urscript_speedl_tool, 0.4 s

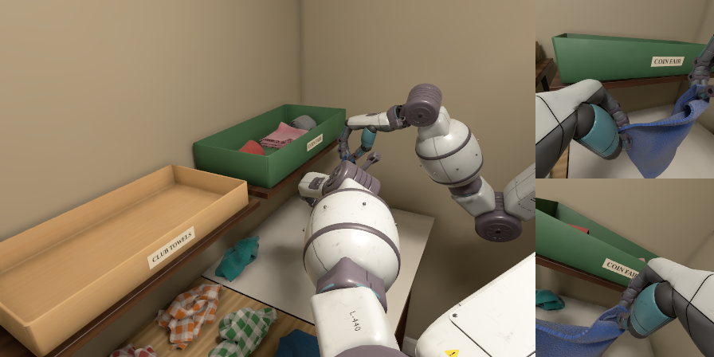R 225 372 962, -28 94 19, -62 -33 71, 3, tips 22 48 152, 30 71 154, 6 72 153. L 133 447 817, 28 79 55, 79 14 -60, 0, tips 22 -48 152, 30 -69 154, 6 -69 153. Base. Camera 1518, -2 41 91, 100 5 0

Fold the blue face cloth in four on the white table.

speedl(in_tool([-0.008, -0.014, 0.026, 0.05, 0.16, -0.09]), a=5) # right
rq_move(255) # right
set_thumb([0.000, 0.000, 0.000]) # right
set_index([0.000, 0.000, 0.000]) # right
set_middle([0.000, 0.000, 0.000]) # right
speedl(in_tool([0.021, -0.005, -0.060, -0.12, -0.40, 0.34]), a=5) # left
rq_move(255) # left
set_thumb([0.000, 0.000, 0.000]) # left
set_index([0.000, 0.000, 0.000]) # left
set_middle([0.000, 0.000, 0.000]) # left
set_base([0.000, 0.000, 0.000])
